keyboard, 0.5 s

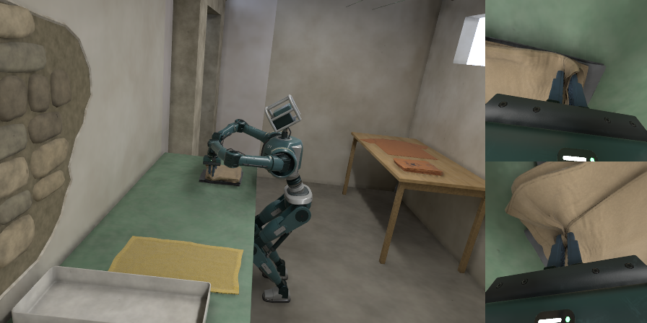R -111 808 2288, -1 100 -6, 100 1 -6, 7. L -123 810 2145, 0 100 4, -100 -1 6, 11. Base. Camera 866, 3 31 95, 100 -10 0

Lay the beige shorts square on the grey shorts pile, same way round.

R> a5 z17 L> a6 f1 z13
